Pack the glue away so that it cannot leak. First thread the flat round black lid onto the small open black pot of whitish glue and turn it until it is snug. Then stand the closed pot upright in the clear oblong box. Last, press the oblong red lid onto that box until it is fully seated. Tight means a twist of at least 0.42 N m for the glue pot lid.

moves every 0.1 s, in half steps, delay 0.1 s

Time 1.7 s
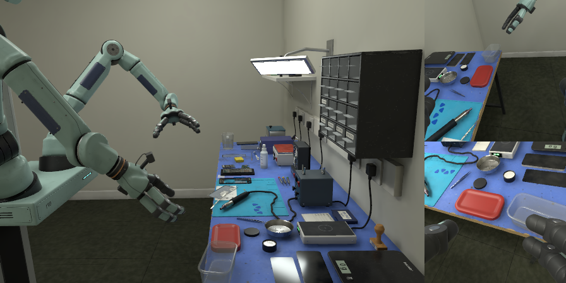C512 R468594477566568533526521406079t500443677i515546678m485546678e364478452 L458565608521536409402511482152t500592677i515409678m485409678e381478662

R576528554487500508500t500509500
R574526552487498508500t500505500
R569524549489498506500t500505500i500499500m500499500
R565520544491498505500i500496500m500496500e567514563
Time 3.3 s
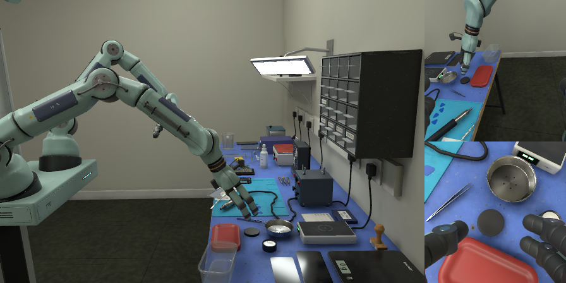C512 R523620519546589508532492406065t500455677i515543678m485543678e414510518 L458565608521536409402511482152t500592677i515409678m485409678e381478662

R516518512492498503500
R506508503496500501500
R502500498
hold
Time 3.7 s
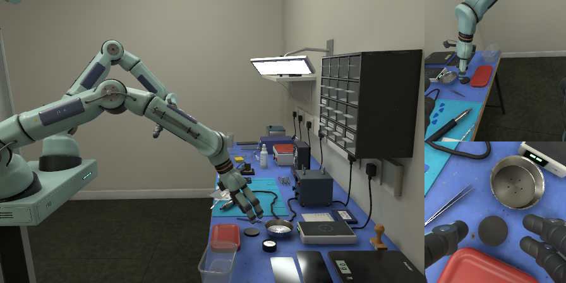C512 R526623521543590503533488406065t500455677i515543678m485543678e417520525 L458565608521536409402511482152t500592677i515409678m485409678e381478662

hold
R502510500
R506522499
R510536499
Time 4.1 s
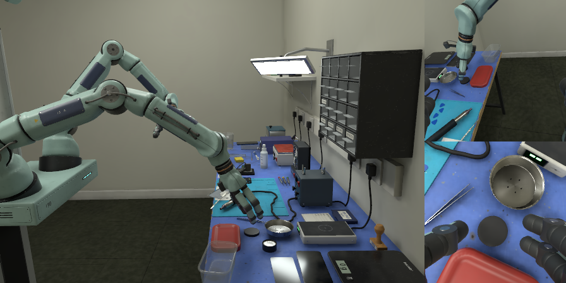C512 R526625521543590503533488406065t500455677i515543678m485543678e418520525 L458565608521536409402511482152t500592677i515409678m485409678e381478662

R512542498
R508544499
R502538500
R500530500
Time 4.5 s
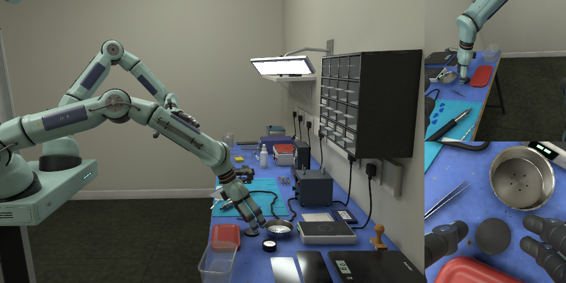C512 R528633521543590503533488406065t500455677i515543678m485543678e420528524 L458565608521536409402511482152t500592677i515409678m485409678e381478662

R500520500
R500510500
hold
hold
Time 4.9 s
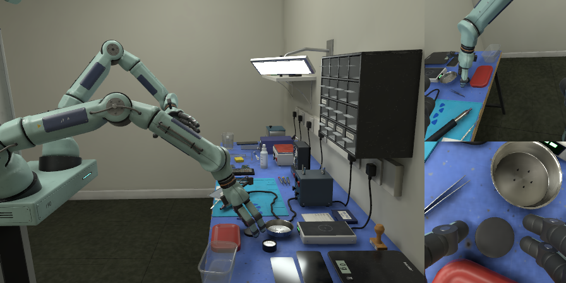C512 R528636521543590504533488406065t500456676i515543678m485543678e421530523 L458565608521536409402511482152t500592677i515409678m485409678e381478662

Rt500499500
R500508498
R500512498
R500514500
R500500500
R500500498
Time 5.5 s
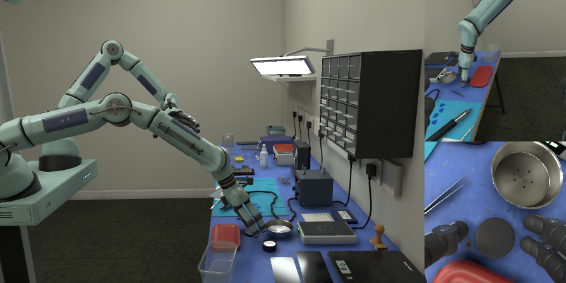C512 R528636521543590504533489406064t500456676i515543678m485543678e421531523 L458565608521536409402511482152t500592677i515409678m485409678e381478662

Rt500498501
Rt500499501
hold
R500502500500500500500
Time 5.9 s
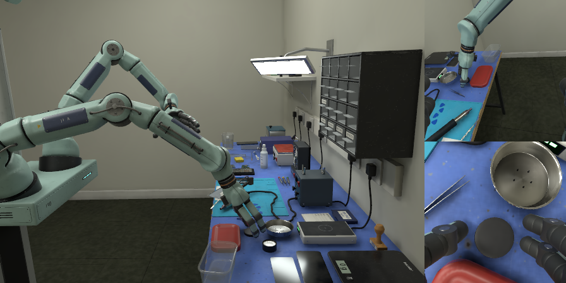C512 R528636521543590504533488406065t500455677i515543678m485543678e421531523 L458565608521536409402511482152t500592677i515409678m485409678e381478662

hold
R500506500
R498508500t500499500
R500500500500500500500
hold
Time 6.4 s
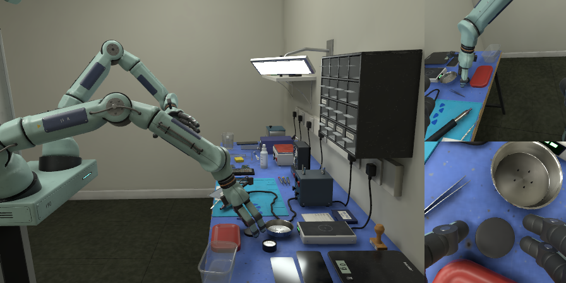C512 R528636521543590504533489406064t500456677i515543678m485543678e421530523 L458565608521536409402511482152t500592677i515409678m485409678e381478662

hold
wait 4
R500502498498500500500
R498506498
R498508500
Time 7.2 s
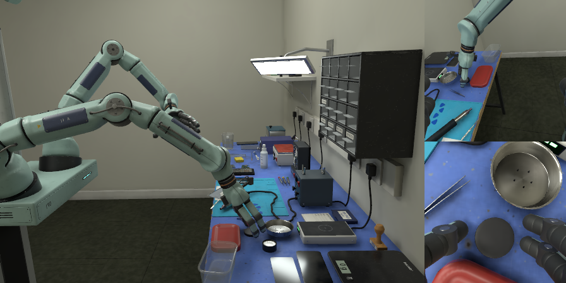C512 R528636521543590504533488406066t500454677i515543678m485543678e421530523 L458565608521536409402511482152t500592677i515409678m485409678e381478662

R500500500
hold
hold
Rt500500499
hold
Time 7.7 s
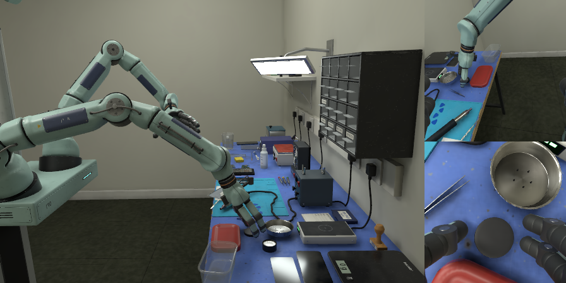C512 R528636521543590504533488406066t500455676i515543678m485543678e421531523 L458565608521536409402511482152t500592677i515409678m485409678e381478662

hold
R500496498t500501500i500499500m500499500
R499494496t500505501i500495500m500495500
R500494498t500508501i500492500m500492500
Rt500510500i500489500m500489500
R500498500t500511500i500488500m500488500
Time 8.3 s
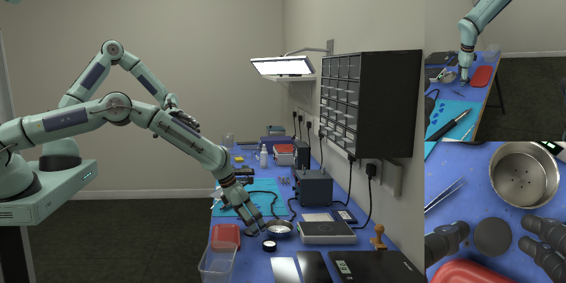C512 R528635520543590504533488406058t500459677i515539678m485539678e421530523 L458565608521536409402511482152t500592677i515409678m485409678e381478662

Rt500511500i500488500m500488500
R500498500t500512500i500488500m500488500
R500498500t500508500i500494500m500494500
Rt500506498i500495499m500495499
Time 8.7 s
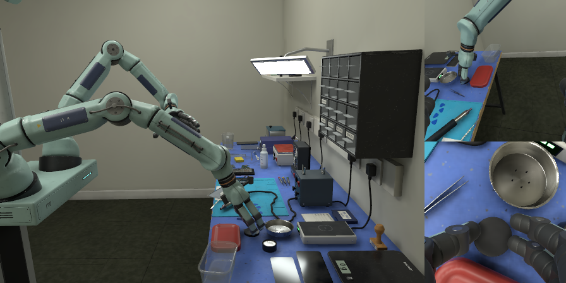C512 R528635520543590504533488406031t500472677i515525678m485525678e421530523 L458565608521536409402511482152t500592677i515409678m485409678e381478662

R500498500t500514495i500491497m500489496
R500498500t500522491i500484494m500482493
Rt500523490i500485494m500479492
R500498500t500521491i500491496m500478492
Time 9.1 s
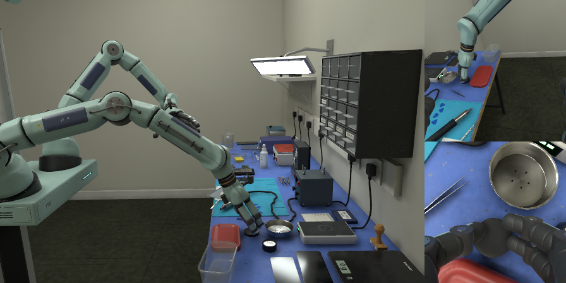C512 R528635520543590504533488406021t500477676i515515675m485527679e421530523 L458565608521536409402511482152t500592677i515409678m485409678e381478662

Ri500497499
Rt500518492
R500498500
R500496500
